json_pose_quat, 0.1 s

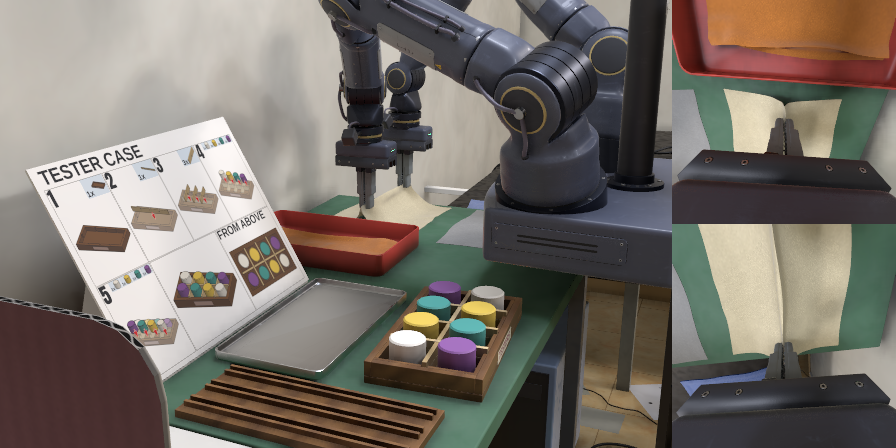R 488 -246 56, 0 0 -100, 100 5 0, 2. L 479 -58 57, -1 0 -100, 100 6 -1, 2. Base. Camera -257 1310 472, 49 -83 -28, -86 -50 -2
{"right": {"position": [0.488, -0.246, 0.056], "rotation": [0.001, -0.691, -0.723, -0.002], "gripper": 0.002}, "left": {"position": [0.479, -0.058, 0.057], "rotation": [0.001, -0.687, -0.726, 0.004], "gripper": 0.002}, "base": [0.000, 0.000, 0.000]}

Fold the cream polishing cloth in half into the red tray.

{"right": {"position": [0.487, -0.246, 0.077], "rotation": [0.002, -0.690, -0.723, 0.000], "gripper": 0.005}, "left": {"position": [0.479, -0.058, 0.076], "rotation": [0.002, -0.687, -0.726, 0.004], "gripper": 0.005}}
